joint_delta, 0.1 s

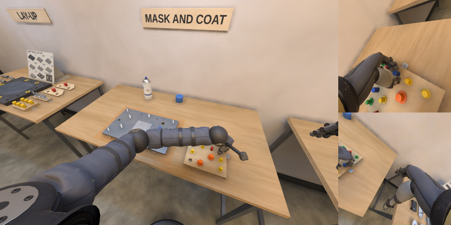R joints 94 86 -74 123 -101 77 -142, 460 -371 278, 0 0 -100, 100 0 0, 96, tips 15 -12 123, 21 106 124, 4 106 125, -13 107 122, -28 104 102. L joints 58 4 -75 86 33 -70 42, 523 -137 41, 0 0 -100, -81 58 0, 23, tips 15 -28 125, 24 -65 125, 6 -65 125, -10 -40 66, -22 -40 59. Torso joints 734. Base. Head 18 41. Camera 130 25 593, 72 23 -66, 31 -95 0

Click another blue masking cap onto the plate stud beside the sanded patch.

L499499500496500503498488t500493500i500505500m500505500r500500500l500500500 B500500500
